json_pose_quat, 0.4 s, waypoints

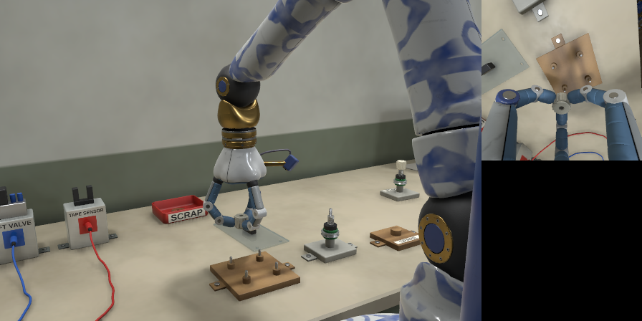R 459 64 89, 1 0 -100, -58 81 0, 20, tips 0 -18 132, 16 9 132, -16 9 131. Base. Camera -187 387 379, 87 -44 -23, -45 -89 -3
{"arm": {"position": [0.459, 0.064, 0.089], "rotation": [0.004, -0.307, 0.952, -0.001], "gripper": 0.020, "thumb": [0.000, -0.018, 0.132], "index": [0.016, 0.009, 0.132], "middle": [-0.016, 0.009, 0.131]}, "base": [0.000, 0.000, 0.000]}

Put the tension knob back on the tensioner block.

{"arm": {"position": [0.448, -0.068, 0.121], "rotation": [-0.001, -0.382, 0.924, -0.001], "gripper": 0.006, "thumb": [0.000, -0.013, 0.129], "index": [0.008, 0.005, 0.127], "middle": [-0.008, 0.005, 0.127]}}
